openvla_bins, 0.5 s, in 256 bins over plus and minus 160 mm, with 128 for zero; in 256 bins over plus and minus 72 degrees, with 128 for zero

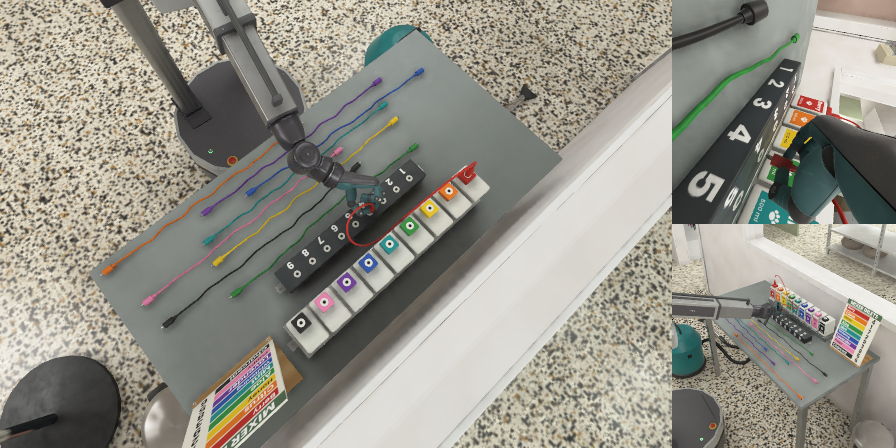R 98 -28 922, 40 88 25, 89 -44 14, 0, tips 18 35 104, 19 60 104, 7 32 70, -8 29 64, -17 31 56. Base. Camera 948, 2 -27 -96

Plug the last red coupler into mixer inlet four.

127 131 132 128 128 128 0 128 128 128 128 128 128 128 128 128 128 128 128 128 128 128 128 128 128
